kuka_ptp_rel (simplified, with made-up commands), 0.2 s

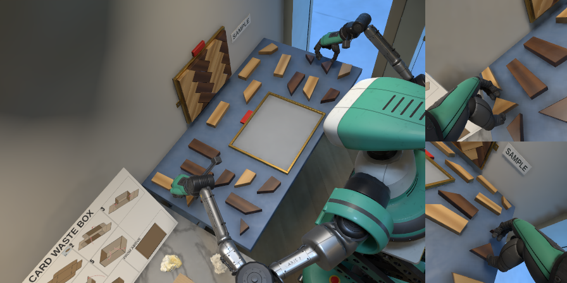R joints 13 57 38 108 68 -89 -7, 483 -499 855, 1 0 -100, 100 8 1, 39, tips 15 20 124, 24 74 125, 6 74 125, -10 40 66, -22 39 59. L joints 115 69 -96 105 69 -60 41, 619 303 829, 1 0 -100, -100 1 -1, 39, tips 15 -20 124, 24 -74 125, 6 -74 125, -10 -40 66, -22 -39 60. Torso joints 113. Base. Camera 62 665 1990, 43 -41 -81, -81 -57 -14

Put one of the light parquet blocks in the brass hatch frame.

R: GRIP(38.6)
L: PTP_REL {A1 -0.22, A2 -0.03, A3 -0.05, A4 -0.14, A5 -0.12, A6 0.26, A7 -0.01}
L: GRIP(38.5)
